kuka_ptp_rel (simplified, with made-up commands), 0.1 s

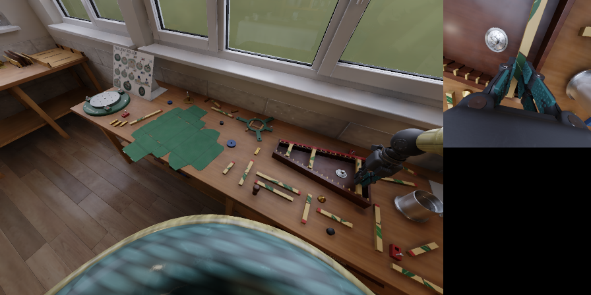R joints 146 47 1 116 -66 -43 43, 604 -469 794, -1 0 -100, -24 -97 0, 16. Torso joints 548. Base. Head 15 49. Camera 125 19 1393, 63 17 -76, 26 -97 0

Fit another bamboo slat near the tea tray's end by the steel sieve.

GRIP(30.9)
